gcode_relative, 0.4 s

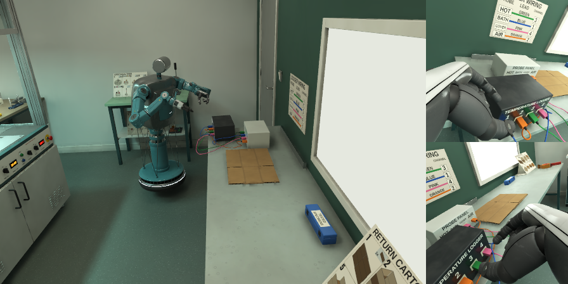R 590 -246 219, 61 56 -56, 69 -73 3, 22, tips 15 21 124, 15 73 125, 6 43 74. L 576 -42 219, 34 -76 -55, -91 -41 0, 22, tips 15 -21 125, 15 -73 125, 6 -44 74. Base. Camera 1821 -2028 867, -47 79 -39, 87 49 -5

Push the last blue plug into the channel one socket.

M2
